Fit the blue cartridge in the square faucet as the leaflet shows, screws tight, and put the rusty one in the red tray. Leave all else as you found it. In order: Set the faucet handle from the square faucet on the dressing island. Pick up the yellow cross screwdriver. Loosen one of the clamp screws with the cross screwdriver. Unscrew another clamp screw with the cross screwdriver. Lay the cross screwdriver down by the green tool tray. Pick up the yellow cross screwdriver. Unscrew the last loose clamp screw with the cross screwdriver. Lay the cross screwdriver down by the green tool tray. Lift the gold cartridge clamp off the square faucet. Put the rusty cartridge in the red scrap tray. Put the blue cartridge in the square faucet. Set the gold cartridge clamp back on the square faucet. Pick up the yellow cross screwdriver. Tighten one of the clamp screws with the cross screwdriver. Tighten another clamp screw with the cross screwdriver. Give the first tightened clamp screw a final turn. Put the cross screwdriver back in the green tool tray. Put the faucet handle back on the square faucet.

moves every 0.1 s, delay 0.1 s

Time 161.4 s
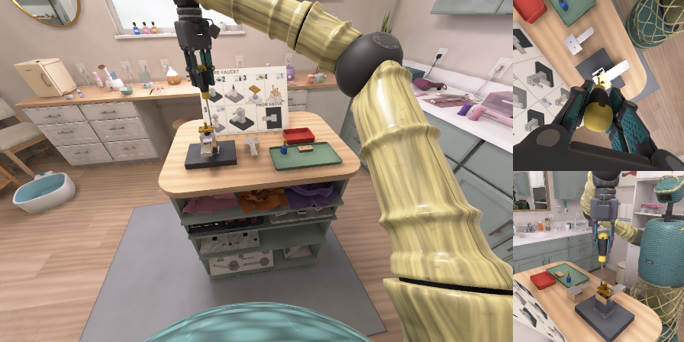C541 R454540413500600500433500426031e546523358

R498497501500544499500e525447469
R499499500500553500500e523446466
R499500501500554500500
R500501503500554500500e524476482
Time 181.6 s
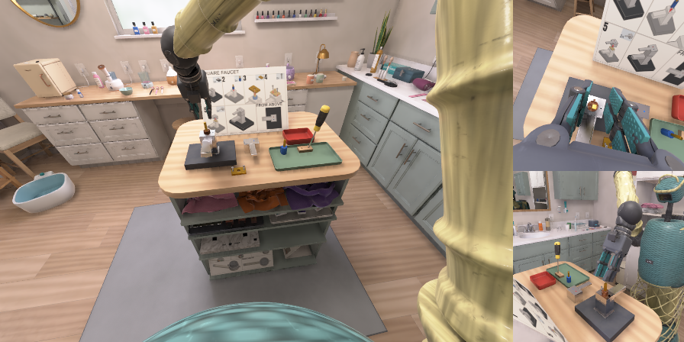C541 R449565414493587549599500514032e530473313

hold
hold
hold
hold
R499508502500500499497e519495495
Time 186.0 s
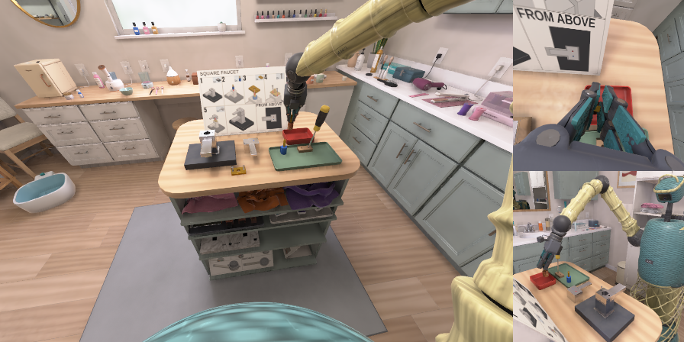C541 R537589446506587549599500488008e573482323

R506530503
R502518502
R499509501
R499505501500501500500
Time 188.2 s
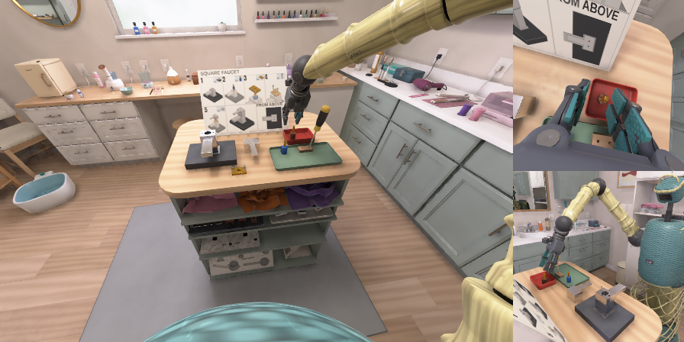C541 R533585439493588547599499516040e590486320

R487502486498481500500
R488501486498481499500
R490501487498481499500
R491502488497481499500
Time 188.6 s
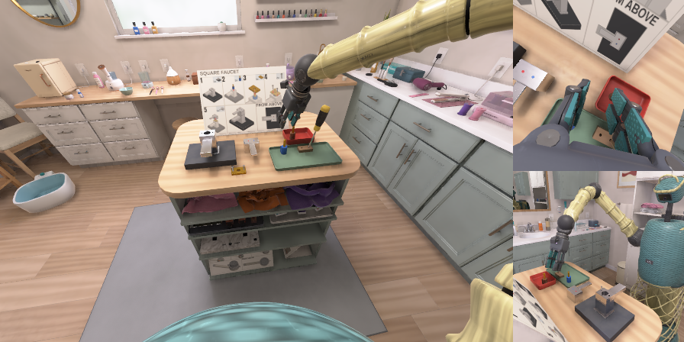C541 R527585432482589541590498543040e601492320

R493503489497481499500
R494503490498481499500
R495503490498481499500e538527496
R495502490498481499500
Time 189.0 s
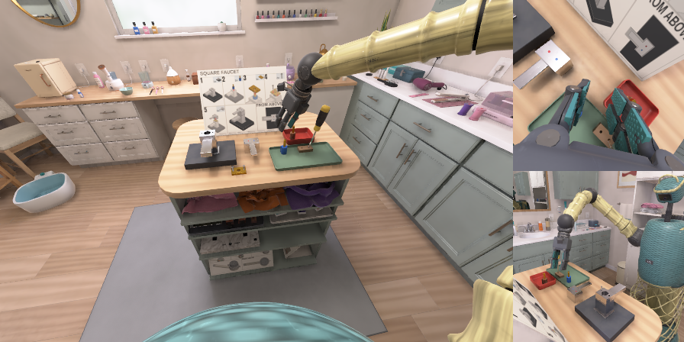C541 R525586427474591532574498567040e610500322

R496503490498481499500
R496503490498481499500
R497503491498482498500
R497503491498482498500
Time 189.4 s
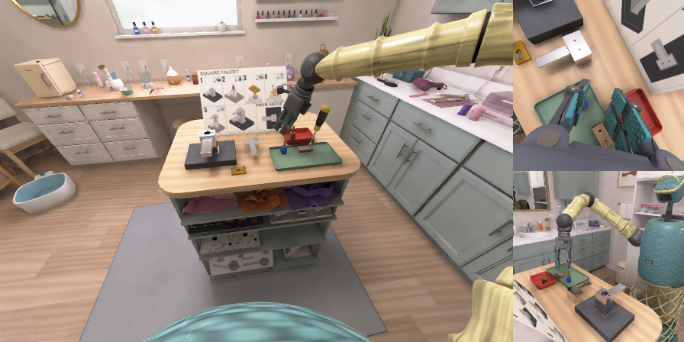C541 R524586422468592523555499583040e614506324

R497504490498481498500
R498504491499482499500
R498503492499483499500
R499503494498487499500
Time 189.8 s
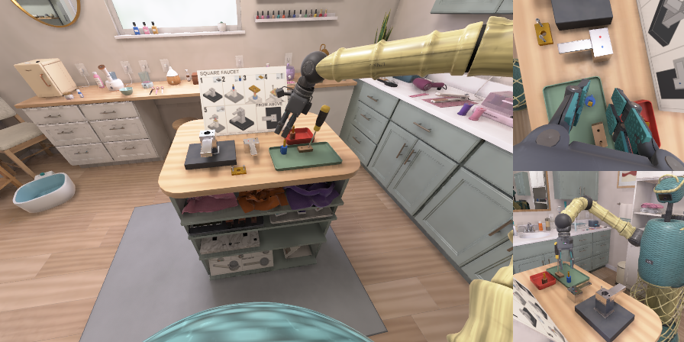C541 R523587417466593511528499596040e618513326

R498502497499492499500
hold
R498501501500499500500
hold
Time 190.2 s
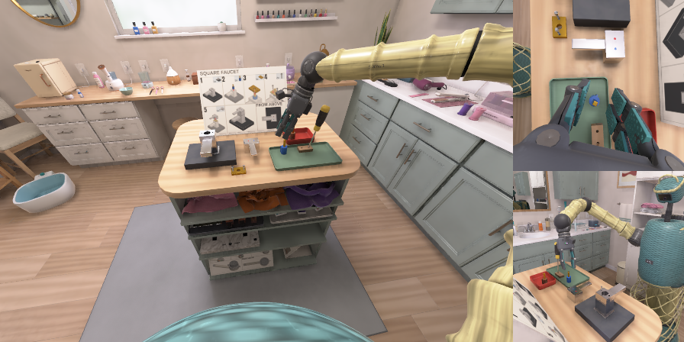C541 R523588415466594506517500598040e618514327

hold
hold
hold
R499502501
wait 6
R498502502499503499490
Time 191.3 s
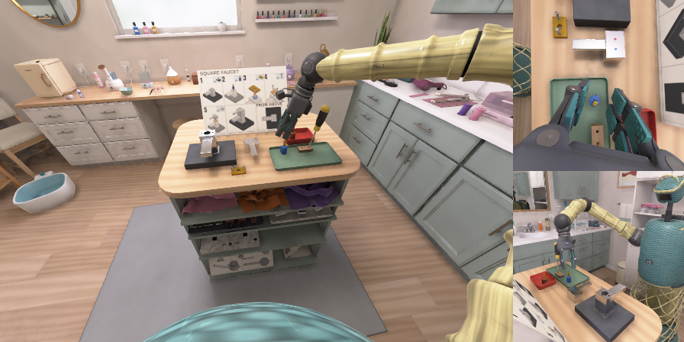C541 R523588415466594506517500599040e619514327

R498503502499506499500
R497509502500509499500
R498517502500510500500
R498523502499507500500e516508493
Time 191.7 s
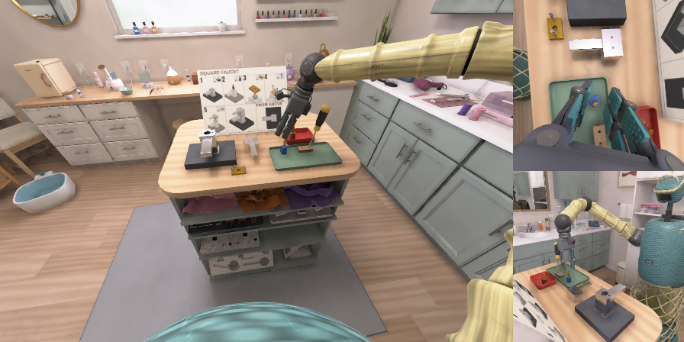C541 R523590416468594509527500596030e617513327

R499525502
R499519501
R499512501
hold
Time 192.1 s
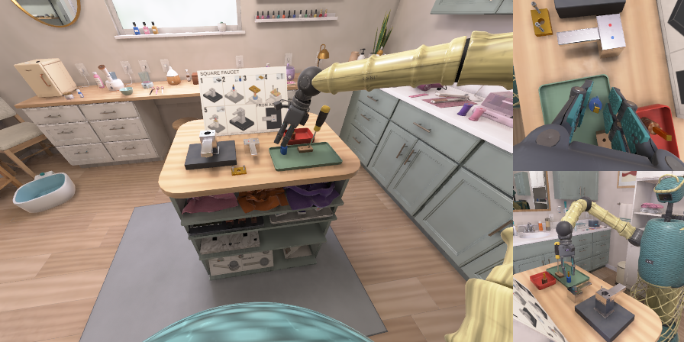C541 R523598416468594510531501595030e617514328

R498502501
R498501501500500500470
hold
hold
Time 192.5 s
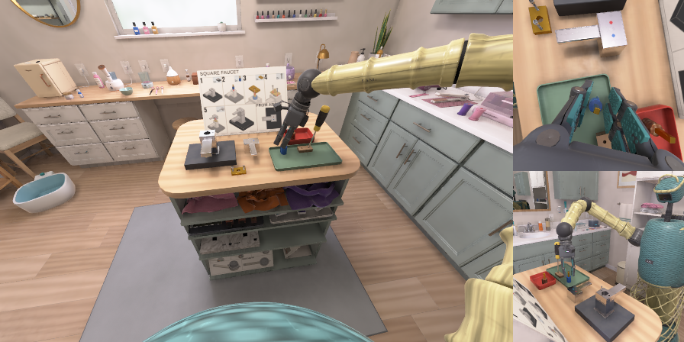C541 R522599416468594510531501595022e617514329

hold
hold
hold
R499495501
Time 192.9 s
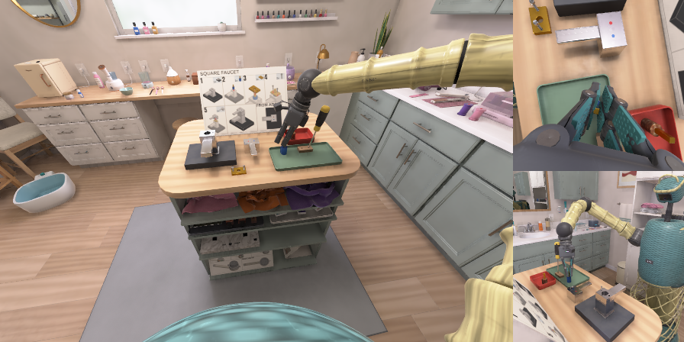C541 R522599416468594510531501595008e617514329

R498486501
R493475501500502499500
R486467501500504499500
R474465501500508500500
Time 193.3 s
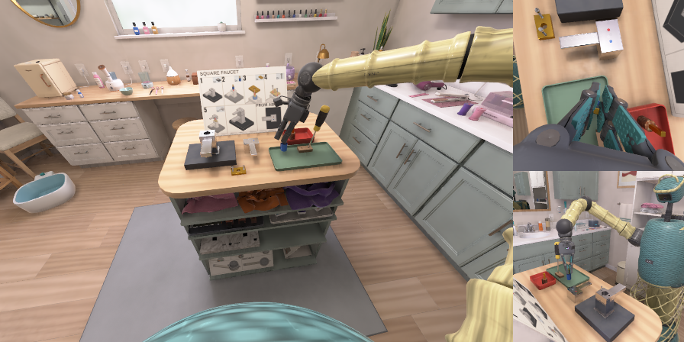C541 R521591416468594511533500594008e614509327

R465467501500512500500
R458472501500515500500
R454475502500517500500e479474491
R455479502501518500500
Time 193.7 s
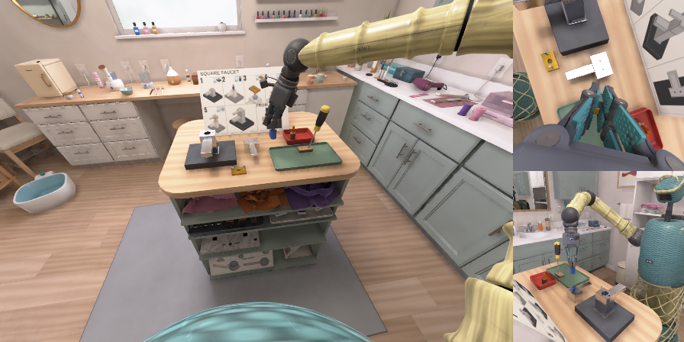C541 R506576416470594517550501587008e599497327

R457483501501518500500
R460488501500519500500
R462491502500519500500
R463493502500519500500
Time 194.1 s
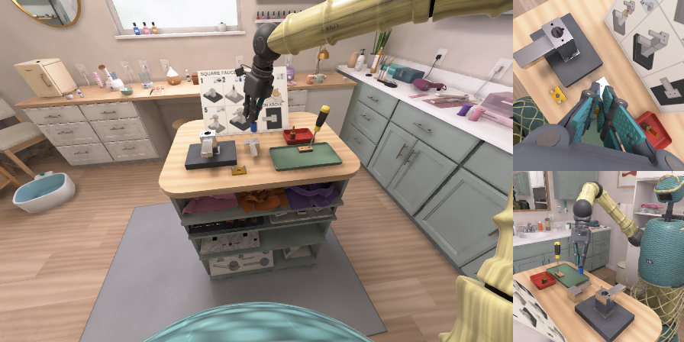C541 R490569416475594524569500572008e585488326

R464495501500520500500e473480486
R466497501500520500500e472481485
R466498501500519499500
R465499501501519499500
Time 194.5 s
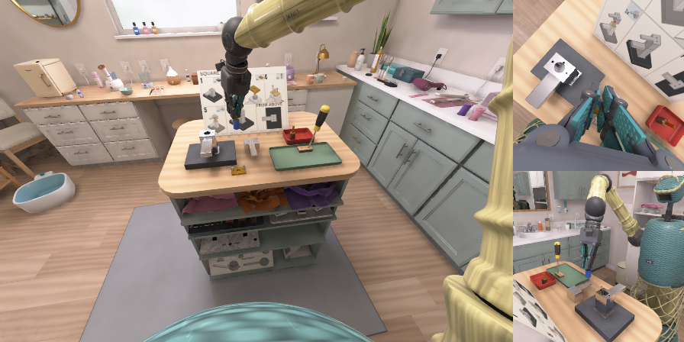C541 R473566415484594530589501546008e557478321

R463500501501519500500
R460503501500517500500
R460507502500514500500
R467509502500509500500e483498495
